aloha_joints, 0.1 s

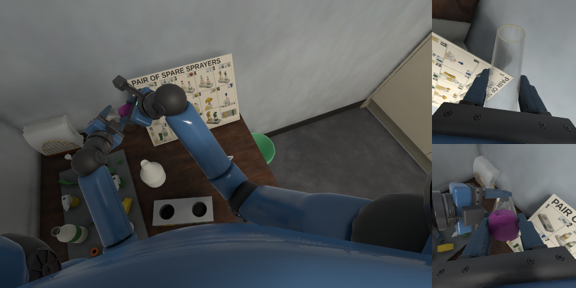R joints -40 24 110 15 -84 149, 501 218 323, 39 68 -62, 92 -32 23, 48. L joints 18 -10 127 23 -53 -80, 545 296 252, 93 -2 -37, 33 53 78, 51. Torso joints 683. Base. Camera 95 -6 830, 47 -5 -88, -10 -100 0
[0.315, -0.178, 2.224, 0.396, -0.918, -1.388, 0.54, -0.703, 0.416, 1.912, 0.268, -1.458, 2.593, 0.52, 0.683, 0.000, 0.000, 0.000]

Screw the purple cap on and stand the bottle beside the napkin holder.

[0.316, -0.176, 2.226, 0.397, -0.926, -1.390, 0.45, -0.703, 0.415, 1.912, 0.268, -1.458, 2.585, 0.41, 0.683, 0.000, 0.000, 0.000]
